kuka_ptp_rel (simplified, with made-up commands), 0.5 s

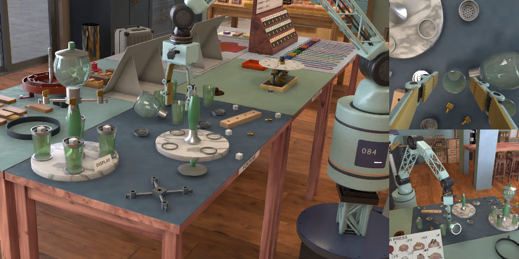R joints 76 40 93 0 47 -46, 231 -802 89, 0 0 -100, -49 -87 0, 87. Torso joints 18. Camera 2210 -547 738, -93 -9 -36, -11 99 5

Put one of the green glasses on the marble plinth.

PTP_REL {A1 0.00, A2 0.05, A3 -0.09, A4 -0.01, A5 0.08, A6 0.01}
GRIP(53.5)
